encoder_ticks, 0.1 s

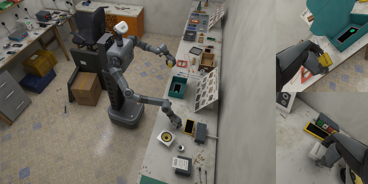R joints 43 40 -32 57 39 -53 26, 745 -381 845, 0 1 -100, 99 -16 -1, 50, tips 17 12 124, 26 78 125, 6 78 125, -15 78 121. L joints 7 46 -14 134 28 -89 40, 505 246 962, -1 0 -100, -100 1 1, 46, tips 17 -15 124, 26 -77 125, 6 -78 125, -15 -77 121. Torso joints 658. Base. Camera 810 -1252 2260, -28 59 -76, 92 38 -5
2540,2502,1684,2702,2493,1450,2343,50,17,12,124,26,78,125,6,78,125,-15,78,121,2130,2573,1888,3573,2368,1040,2502,46,17,-15,124,26,-77,125,6,-78,125,-15,-77,121,658,0,0,2048

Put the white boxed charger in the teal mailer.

2554,2538,1697,2765,2514,1386,2346,35,17,23,123,26,73,125,6,75,124,-15,77,120,2128,2572,1887,3573,2367,1043,2502,31,17,-25,123,27,-72,125,6,-75,124,-16,-76,121,659,0,0,2048
